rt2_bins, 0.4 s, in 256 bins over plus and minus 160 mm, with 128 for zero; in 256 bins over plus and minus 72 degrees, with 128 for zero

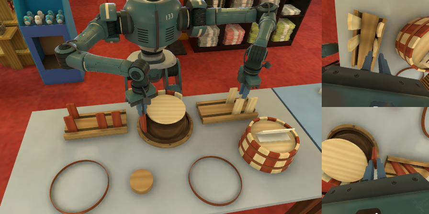R 479 -114 159, 0 0 -100, 40 -92 0, 10. L 435 349 157, 0 0 -100, 100 -1 0, 19. Base. Camera 1133 -154 830, -70 13 -70, 17 99 1

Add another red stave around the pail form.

0 123 136 113 127 129 127 255 127 127 111 128 127 128 211 128 128 128
